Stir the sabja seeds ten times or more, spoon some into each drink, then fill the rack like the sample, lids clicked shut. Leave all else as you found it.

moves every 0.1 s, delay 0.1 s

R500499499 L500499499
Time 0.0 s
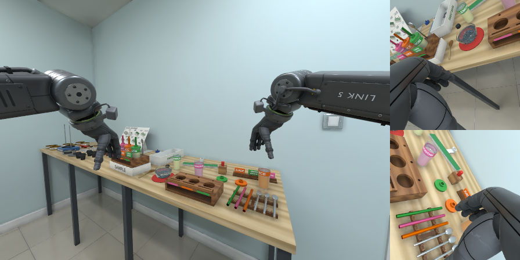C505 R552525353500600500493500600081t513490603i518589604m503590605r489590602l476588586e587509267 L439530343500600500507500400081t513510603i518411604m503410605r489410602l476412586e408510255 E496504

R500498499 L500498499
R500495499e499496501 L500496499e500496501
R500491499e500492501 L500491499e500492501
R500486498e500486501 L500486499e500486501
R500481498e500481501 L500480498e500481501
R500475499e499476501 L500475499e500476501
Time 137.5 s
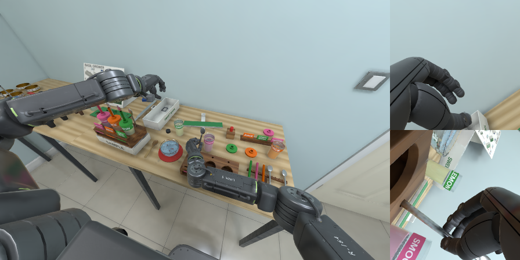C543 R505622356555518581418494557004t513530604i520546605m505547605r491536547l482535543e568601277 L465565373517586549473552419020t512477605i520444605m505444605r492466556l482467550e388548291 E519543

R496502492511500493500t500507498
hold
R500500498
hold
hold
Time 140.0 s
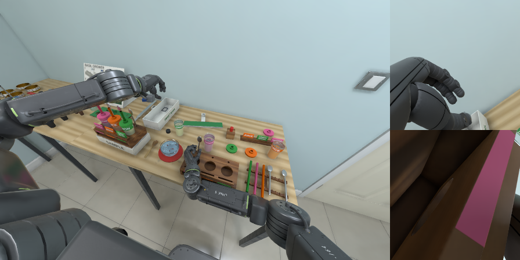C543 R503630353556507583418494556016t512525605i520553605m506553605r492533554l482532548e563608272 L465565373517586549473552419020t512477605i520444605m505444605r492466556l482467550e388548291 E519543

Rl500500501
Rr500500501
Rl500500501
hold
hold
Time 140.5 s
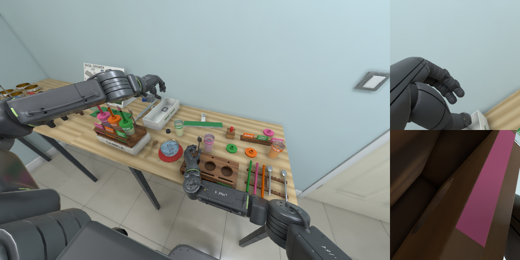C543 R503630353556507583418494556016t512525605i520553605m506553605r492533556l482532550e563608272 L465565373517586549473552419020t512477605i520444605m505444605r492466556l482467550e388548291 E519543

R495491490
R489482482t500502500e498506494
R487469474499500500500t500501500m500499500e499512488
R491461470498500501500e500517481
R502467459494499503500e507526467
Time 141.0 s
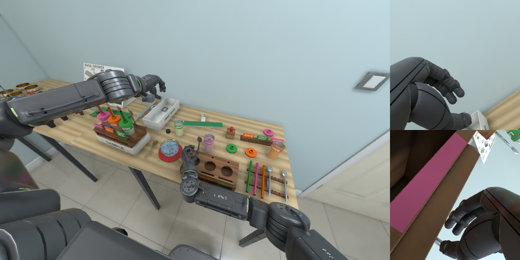C543 R500624348556507583418494556014t512526605i520553605m506553605r492533556l482532550e563610270 L465565373517586549473552419020t512477605i520444605m505444605r492466556l482467550e388548291 E519543

R515479449490498506500e517528460
R527492442485498508500e531522461
R535498441483498509500e539512465
R542500447481498509500e545503469
R547501455480498510500e550497471
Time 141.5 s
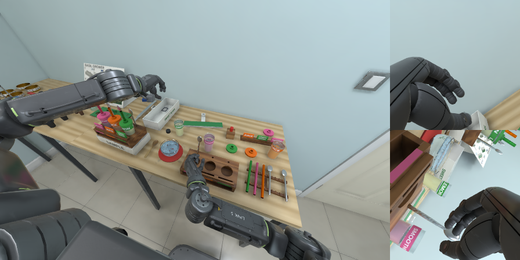C543 R507618328552526581416496555014t512526605i520553605m506552605r492533556l482532550e571619257 L465565373517586549473552419020t512477605i520444605m505444605r492466556l482467550e388548292 E519543

R552500465479497510500
R555500472478497511500
R557499478478497511500
R558499480478498511500
R559499481478498511500
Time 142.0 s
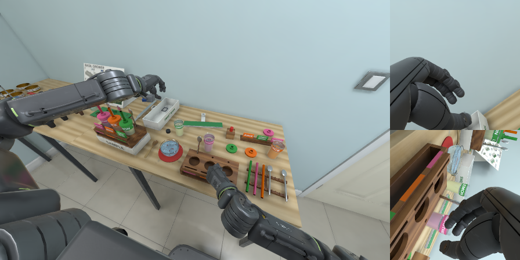C543 R529619315541558570414500551014t513526605i520553605m506552605r492533556l482532550e597612244 L465565373517586549473552419020t512477605i520444605m505444605r492466556l482467550e388548291 E519543

R559499481478497511500
R559499481478497511500
R559499481478497511500
R559498482478498511500
R559498483478498512500
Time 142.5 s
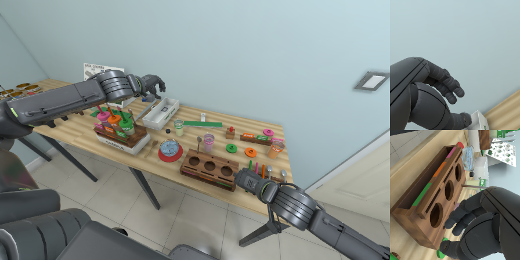C543 R549620308530580553412502547014t512526605i520553605m506552605r492533556l482532550e614598233 L465565373517586549473552419020t512477605i520444605m505444605r492466556l482467550e387548291 E519543

R560499483478498512500i500499500
R560499484478498512500
R561501487478498512500
R562502492479498512500
R563507501479498511500
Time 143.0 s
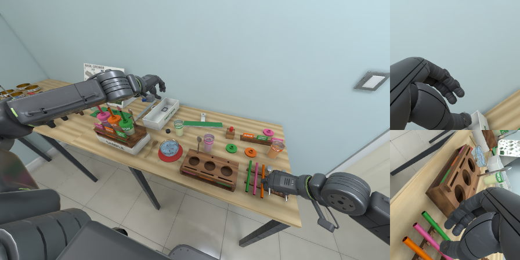C543 R572621301515595526410502543014t512526605i520552605m506552605r492533556l482532550e626578220 L465565373517586549473552419020t512477605i520444605m505444605r492466556l482467550e387548292 E519543

R564512509480498511500
R562516519481498510500
R558519526483497509500e492515541
R549519526486497508500e491510546
R539517523489498506500e492503544
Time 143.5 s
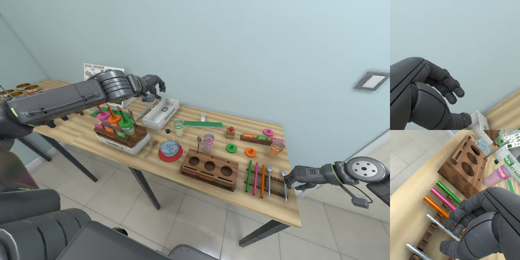C543 R597627306500600500408500540014t512526605i520552605m506552605r492533556l482532550e625578224 L465565373517586549473552419020t512477605i520444605m505444605r492466556l482467550e387548292 E519543

R524511515493499503500e494499531
R512505507 L499499498
hold
hold
R500500499
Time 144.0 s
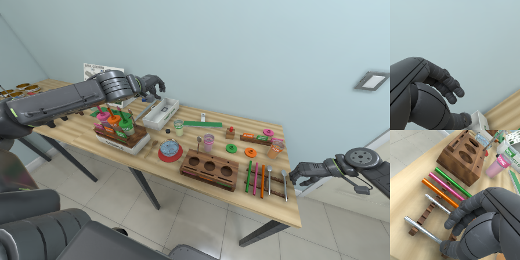C543 R605631311496600492408499538014t512526605i520552605m506552605r492533556l482532550e623578235 L465565373517586549473552419020t512477605i520444605m505444605r492466556l482467550e387548291 E519543

hold
R498507502
R494518507e496503512
R491528510e493507517
R490531511e492509519
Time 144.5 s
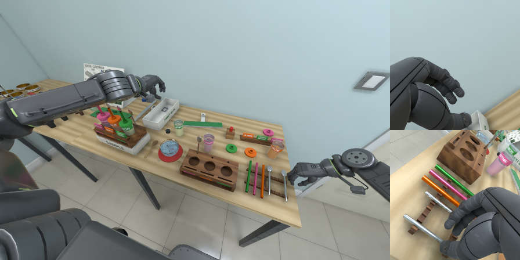C543 R604634312496600492408500538014t512526605i520552605m506552605r492533556l482532550e623579236 L465565373517586549473552419020t512477605i520444605m505444605r492466556l482467550e387548291 E519543

R492529509
R495526505
R497519502
R499511500
hold
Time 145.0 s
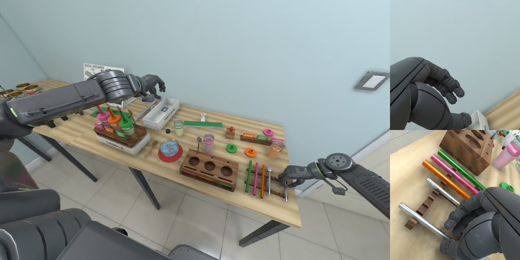C543 R602645315496600492408500539014t512526605i520552605m506552605r492533556l482532550e620583241 L465565373517586549473552419020t512477605i520444605m505444605r492466556l482467550e387548291 E519543

hold
hold
hold
R499501499
R499503498t500503500i500498500m500498500
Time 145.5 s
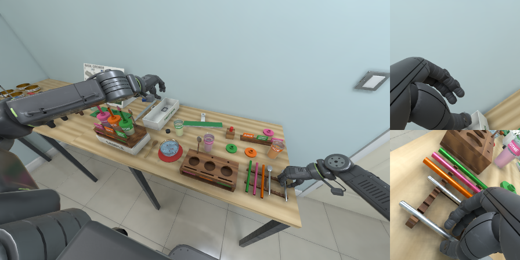C543 R602645315497600492408500539014t512526605i520552605m506552605r492533556l482532550e619583241 L465565373517586549473552419020t512477605i520444605m505444605r492466556l482467550e387548291 E519543

Rt500506500i500496500m500495500
Ri500495500
R500500499t500506500i500495500m500495500
Rt500501499i499498500m500499500
Rt501506498i499498499m499498499r500500499
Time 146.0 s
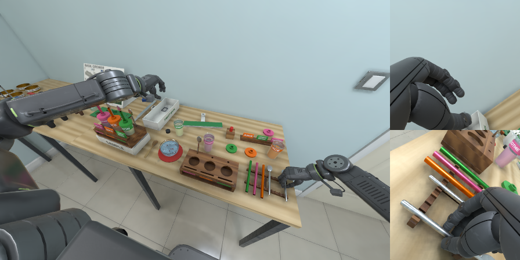C543 R602646315497600492408500539005t512530605i521548606m506548606r492533556l482532550e619583241 L465565373517586549473552419020t512477605i520444605m505444605r492466556l482467550e387548291 E519543

Rt501510496i499497498m499497498r500500497l501500498
hold
Rt501509497i499496499m500496498l501500498
Rr500500498l500500498
Rr500500498
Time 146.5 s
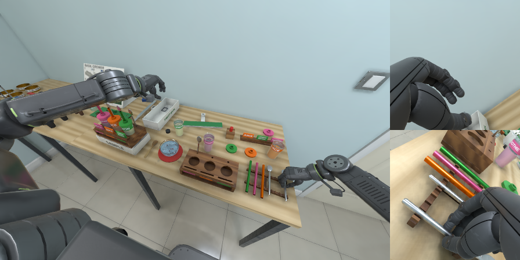C543 R602646315497600492408500538004t513532604i520549605m505548605r492533553l483532548e619583241 L465565373517586549473552419020t512477605i520444605m505444605r492466556l482467550e387548291 E519543

Rr500500498l500500498
hold
Ri499495498r500500498l501501498
hold
hold
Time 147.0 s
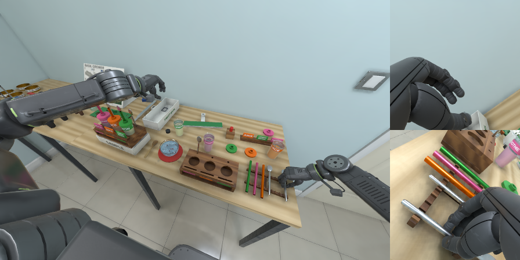C543 R602646315497600492408500539004t513532604i520548605m505548605r492533550l483533545e619583241 L465565373517586549473552419020t512477605i520444605m505444605r492466556l482467550e387548291 E519543

R499489499
R498478500t500508498r500501499l500501499
R490468504502500498500
R480464507505501497500
R466462512508502495500
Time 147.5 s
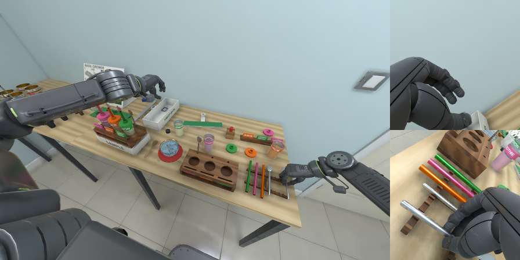C543 R599639317498600494408501539004t512531605i520548605m505548605r492534548l482534544e621581240 L465565373517586549473552419020t512477605i520444605m505444605r492466556l482467550e387548291 E519543

R455460516511503494500i500496499r500501499l500501500
R448459519513504494500
R446458520514504493500e500488511
R444459520514504493500e498488516
R444460521514504493500
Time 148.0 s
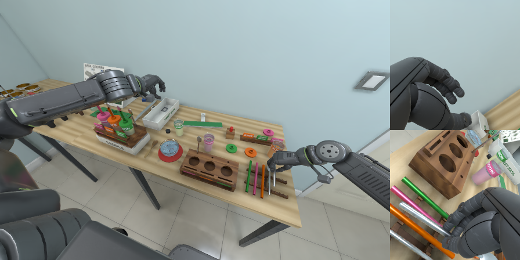C543 R583624324507599508410503543004t512531605i521548605m505548605r492535548l482535544e622577241 L465565373517586549473552419020t512477605i520444605m505444605r492466556l482467550e387548291 E519543

R441465522515504493500
R439472523516504493500
R436481524517504492500
R434490524517504492500
R433499524517505492500
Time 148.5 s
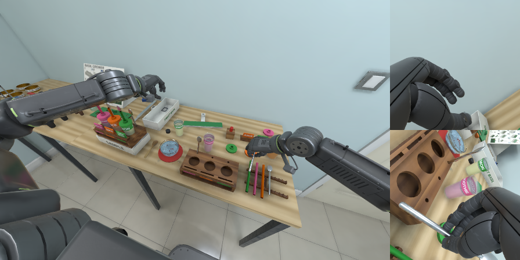C543 R559613334519594528413503549004t512531605i521548605m505548605r492535548l482535544e618575252 L465565373517586549473552419020t512477605i520444605m505444605r492466556l482467550e387548291 E519543

R433506525517505492500
R434511525517505491500
R436513524517504491500
R443513521515504492500
R452511517513503494500e458516526
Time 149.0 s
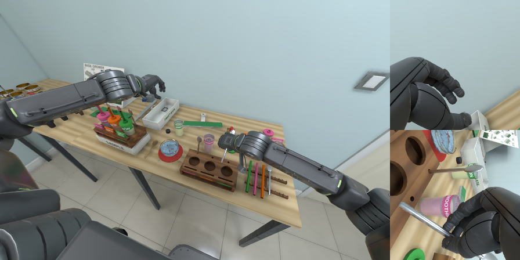C543 R531616345533582548416501555004t512531605i521548605m505548605r492535548l482535544e598584271 L465565373517586549473552419020t512477605i520444605m505444605r492466556l482467550e387548291 E519543

R469507511e471510517
Rt502509497r499501500e484505509
R496502500
hold
hold
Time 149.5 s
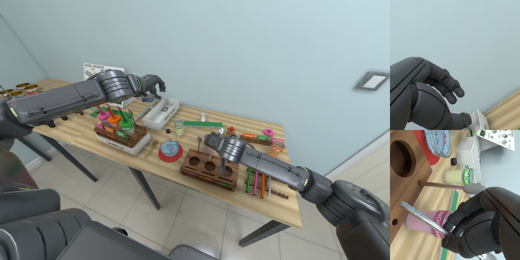C543 R523617349536577553417500556004t512532605i521548605m505548605r491536548l482535544e591587275 L465565373517586549473552419020t512477605i520444605m505444605r492466556l482467550e388548291 E519543

R501500499
hold
hold
R501500499
hold
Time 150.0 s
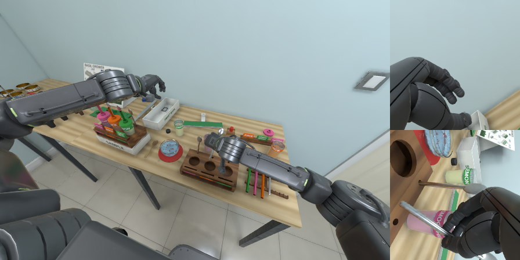C543 R523617349536577553417500556004t513532605i521548605m505548605r491536548l482535544e591587275 L465565373517586549473552419020t512477605i520444605m505444605r492466556l482467550e388548291 E519543

hold
R506505505500501500500
R510511512
R514515516500501501500
R514516517500501501500
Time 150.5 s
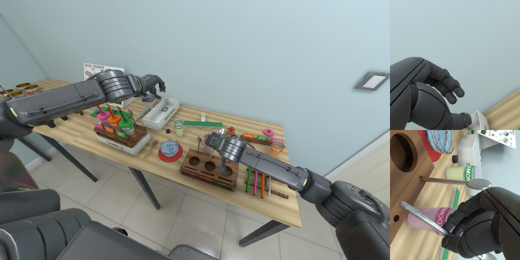C543 R525620351536577552418500557004t513532605i521548605m505548605r491536548l482535544e591587275 L465565373517586549473552419020t512477605i520444605m505444605r492466556l482467550e388548291 E519543

R512513513
R509511510
R507508507
R505507505502500499500
R502503500507500496500
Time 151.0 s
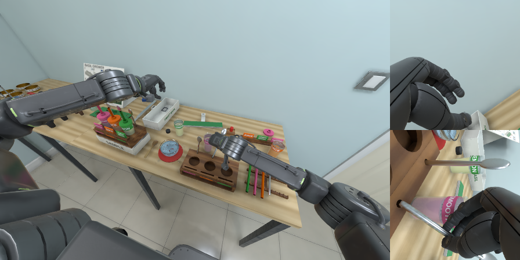C543 R529625356536577552418500557004t513532605i521548605m505548605r491536548l482535544e591589274 L465565373517586549473552419020t512477605i520444605m505444605r492466556l482467550e388548291 E519543

R498499495512500492500
R494496490517500489500
R493495488519500487500
R492495487520500487500e494513495
R492495487520500487500
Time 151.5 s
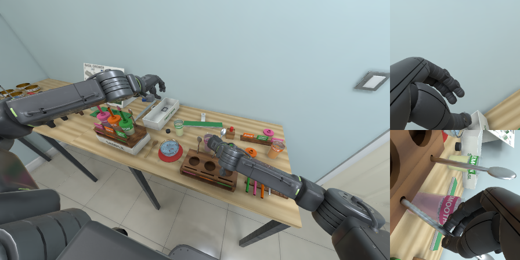C543 R528624355544562565418499557004t513532605i521548605m505548605r491536548l482535544e590593273 L465565373517586549473552419020t512477605i520444605m505444605r492466556l482467550e388548291 E519543

R492496487519500487500
R492498486519500486500
R492499486519500486500
R492500486520500486500
R492501487520500487500
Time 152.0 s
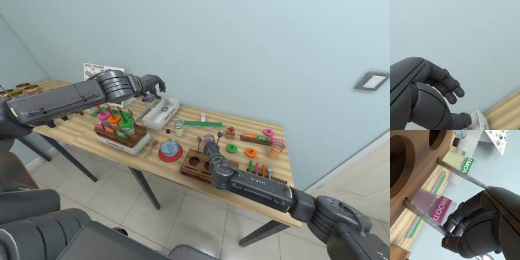C543 R525622350553534578418499557004t513532605i521548605m505548605r491536548l482535544e588598270 L465565373517586549473552419020t512477605i520444605m505444605r492466556l482467550e388548291 E519543

R493502488519500488500
R495502491514500491500
hold
Rt501508497i498495498
hold
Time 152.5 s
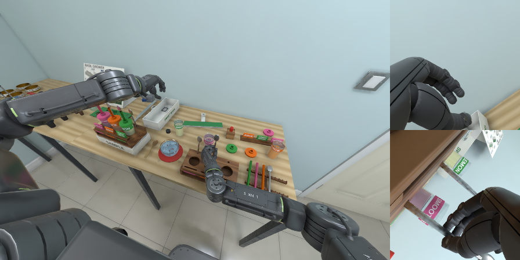C543 R523622347556510582417498556004t513532605i521548605m505548605r491536548l482535544e584603268 L465565373517586549473552419020t512477605i520444605m505444605r492466556l482467550e388548291 E519543

hold
hold
R500503497e499499502
R499507495
R498512495
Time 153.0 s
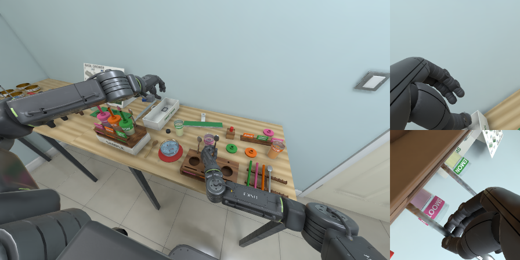C543 R522623347556510582417498556004t512531604i519547605m505548605r491536548l482535544e584603268 L465565373517586549473552419020t512477605i520444605m505444605r492466556l482467550e388548291 E519543

R499514496
R499516497
R500516498t500506498i500497499m500497499
R501512499t500502500i500499500m500499500
Rt500499500i500501500m500501500
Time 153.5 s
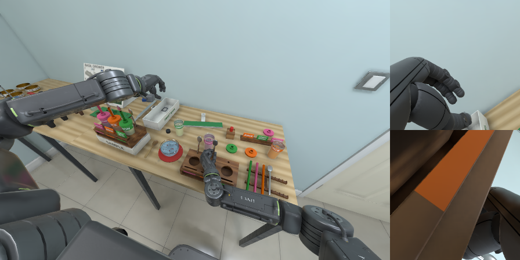C543 R522629346556510582418498557004t512531604i520547605m505548605r491536548l482535544e583605267 L465565373517586549473552419020t512477605i520444605m505444605r492466556l482467550e388548291 E519543

Rt500499500m500501500
R500500498t500498500i500502500m500502500
Rt500498500i500503500m500503500
Rt500496500i500504500m500504500
Rr500498502l500499503
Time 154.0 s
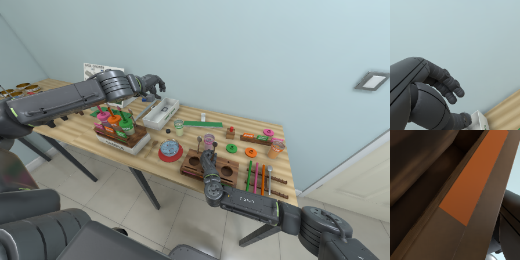C543 R522630346556510582418498557011t512527605i520551605m505551605r491536548l482535544e582606266 L465565373517586549473552419020t512477605i520444605m505444605r492466556l482467550e388548291 E519543

Ri500502500r500499503
Rm500501500r500498503l501498504
Rr500499505l500499502
hold
Rr500501503l500500501
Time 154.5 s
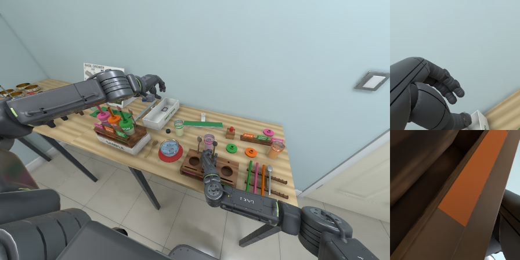C543 R522630346556510582417498556015t512525605i520553605m505553605r491533553l482533548e582606266 L465565373517586549473552419020t512477605i520444605m505444605r492466556l482467550e388548291 E519543

Rr500500501l500500501
Rr500500501
Rl501500501
hold
hold
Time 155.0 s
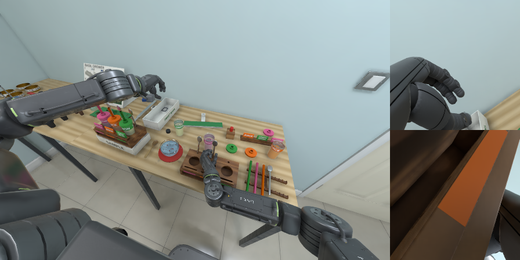C543 R522630346556510582417498556016t512525605i520553605m505554605r491534555l482533549e582606266 L465565373517586549473552419020t512477605i520444605m505444605r492466556l482467550e388548291 E519543

hold
hold
hold
hold
R495491490
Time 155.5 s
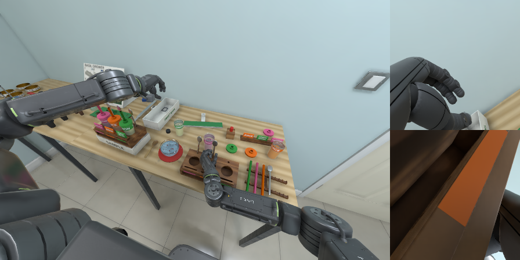C543 R522630346556510582417498556016t512525605i520553605m505554605r491534556l482533549e582606266 L465565373517586549473552419020t512477605i520444605m505444605r492466556l482467550e388548291 E519543

R490482482t501501500i500499500m500499500e497509492
R489468476499500501500e498514486
R493459474497500502500e500516481
R506462472492499505500e511512477
R519471470487498508500e523504476
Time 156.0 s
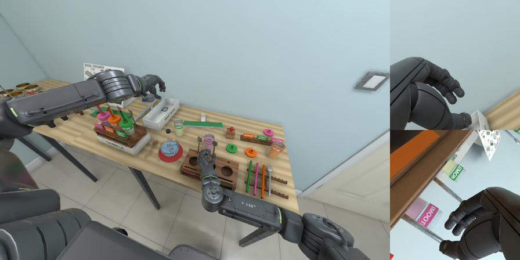C543 R519621339556513582417499556014t513526605i520552605m505553605r491534556l482533549e582609263 L465565373517586549473552419020t512477605i520444605m505444605r492466556l482467550e388548291 E519543

R529482468483496511500e534495477
R533488468481496512500
R533491468481496513500
R533491468480496513500
R533492468480496513500
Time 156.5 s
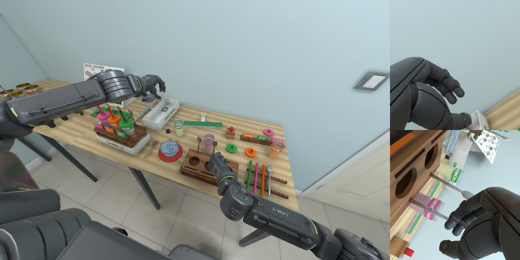C543 R530615326547543578415499552014t513526605i520552605m505553605r491534556l482533549e598607252 L465565373517586549473552419020t512477605i520444605m505444605r492466556l482467550e387548291 E519543

R534493469480496513500
R536495472480496513500
R537497475480496513500
R539500479479496513500
R540502483479496513500
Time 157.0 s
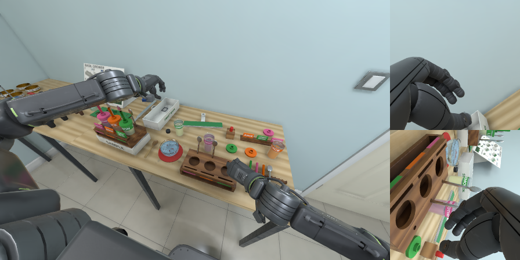C543 R542614316534567566412498547014t513526605i520552605m505553605r491534556l482533549e611597243 L465565373517586549473552419020t512477605i520444605m505444605r492466556l482467550e387548291 E519543

R542505488479496513500
R543507492479496513500
R545511497480497513500
R546513502480497514500
R547516506480497514500
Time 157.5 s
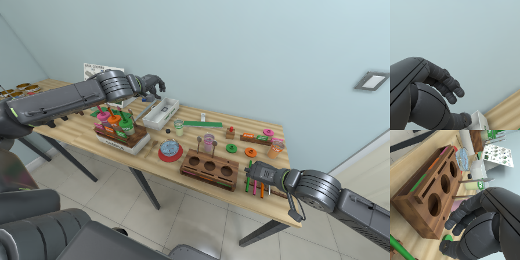C543 R558618312518587545410496543014t513526605i520552605m505553605r491534556l482533549e623582231 L465565373517586549473552419020t512477605i520444605m505444605r492466556l482467550e387548292 E519543

R548517508480497514500
R548518509480496514500
R548518510480496513500
R547519510480496513500
R545519509481496513500e493507525
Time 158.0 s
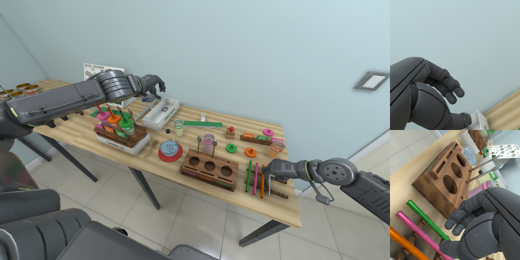C543 R579626315497599516409491540014t513526605i520552605m505553605r491534556l482533549e624578231 L465565373517586549473552419020t512477605i520444605m505444605r492466556l482467550e387548291 E519543

R540517508483496512500e492505527
R534513506486497510500e492503526
R522508504491498506500
hold
hold
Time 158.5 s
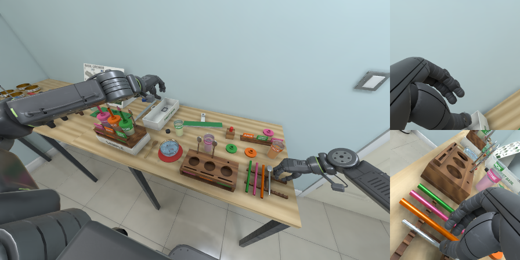C543 R591632317484599498409486538014t513526605i520552605m505553605r491534556l482533549e622580239 L465565373517586549473552419020t512477605i520444605m505444605r492466556l482467550e387548291 E519543

hold
hold
hold
R500500499
hold
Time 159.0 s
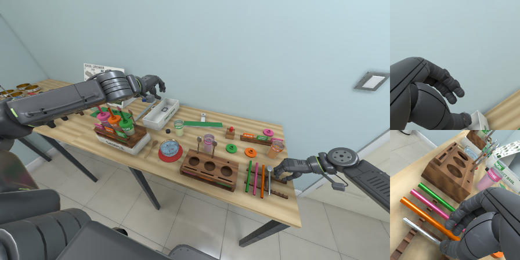C543 R591632317484599498409486538014t513526605i520552605m505553605r491534556l482533549e622580239 L465565373517586549473552419020t512477605i520444605m505444605r492466556l482467550e387548291 E519543

R499500499
hold
hold
R495511504
R491521510500499500500
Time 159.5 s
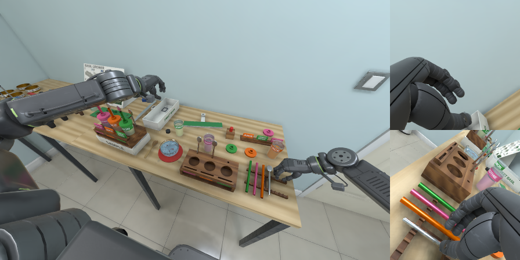C543 R591633317484599498409487538014t513526605i520552605m505553605r491534556l482533549e621580239 L465565373517586549473552419020t512477605i520444605m505444605r492466556l482467550e387548291 E519543

R488529513
R488529513
R492526508
R495522503500500500500
R498514500
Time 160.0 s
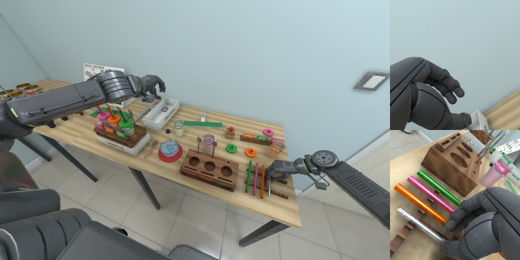C543 R587643321484599497408486537014t513526605i520552605m505553605r491534556l482533549e617585244 L465565373517586549473552419020t512477605i520444605m505444605r492466556l482467550e387548291 E519543

hold
hold
hold
hold
R501501499
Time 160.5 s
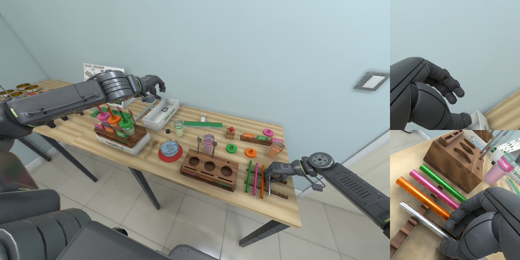C543 R587646322484599497408486537014t513526605i520552605m505553605r491534556l482533549e616587246 L465565373517586549473552419020t512477605i520444605m505444605r492466556l482467550e387548291 E519543

R501503499t500503500i500498500m500497500
Rt500505500i500495500m500495500
Rt500506500m500495500
Rt500505500i500495500m500495500
Rt500502500i500499500m500499500
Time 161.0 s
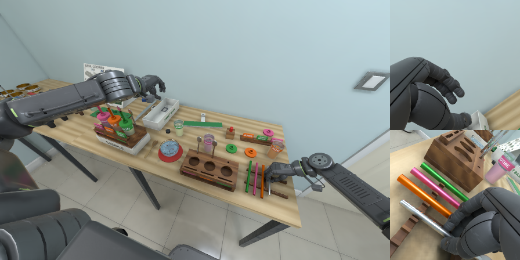C543 R587646322484599497408486537005t513530605i520548606m506548606r491534556l482533549e616587246 L465565373517586549473552419020t512477605i520444605m505444605r492466556l482467550e387548291 E519543

Rt500506498i499498499m500498499r500500499
Rt501510496i499496498m499497498r500500497l500500498
hold
Rt500509497i499495499m500495498
Rr500500498l501500498
